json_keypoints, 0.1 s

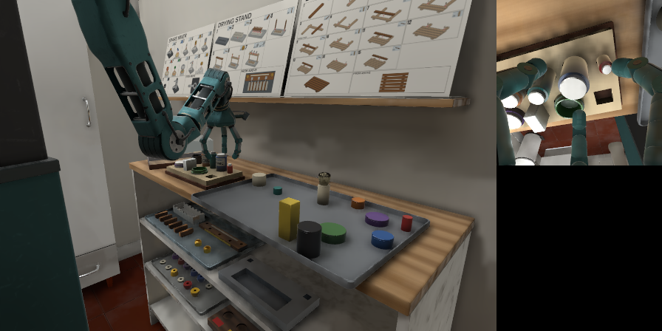R 491 72 89, 1 0 -100, -84 -54 -1, 80, tips 0 -49 152, 42 24 152, -42 24 152. Camera -217 -525 287, 79 55 -25, 57 -82 -1
{"arm": {"points": [489.6, 71.8, 209.1, 532.9, 99.1, 89.6, 448.6, 45.2, 88.6], "thumb": [0.0, -48.5, 152.3], "index": [41.8, 24.1, 152.3], "middle": [-41.7, 24.1, 152.2]}}

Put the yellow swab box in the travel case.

{"arm": {"points": [481.1, 38.0, 220.0, 527.6, 59.9, 100.5, 437.0, 16.6, 99.5], "thumb": [0.0, -48.0, 152.5], "index": [42.1, 24.0, 152.9], "middle": [-42.0, 24.3, 152.2]}}
